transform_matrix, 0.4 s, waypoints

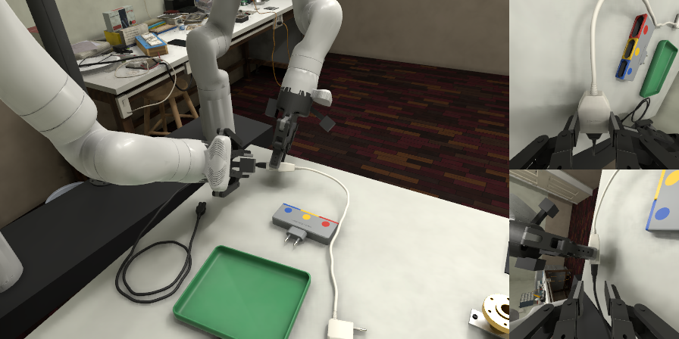R 361 99 85, -2 84 -54, 25 -52 -82, 30. L 390 185 62, 5 -60 -80, 35 -74 57, 39. Camera 796 -354 518, -54 61 -58, 78 62 -7
right matrix: 0.969 0.246 -0.018 0.361 0.148 -0.521 0.841 0.099 0.198 -0.818 -0.541 0.085; gripper: 0.030
left matrix: 0.936 0.349 0.051 0.390 0.309 -0.741 -0.596 0.185 -0.171 0.573 -0.801 0.062; gripper: 0.039

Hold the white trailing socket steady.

right matrix: 0.969 0.246 -0.018 0.360 0.148 -0.521 0.841 0.112 0.197 -0.818 -0.541 0.077
left matrix: 0.936 0.349 0.050 0.390 0.309 -0.741 -0.596 0.185 -0.171 0.573 -0.801 0.062; gripper: 0.029
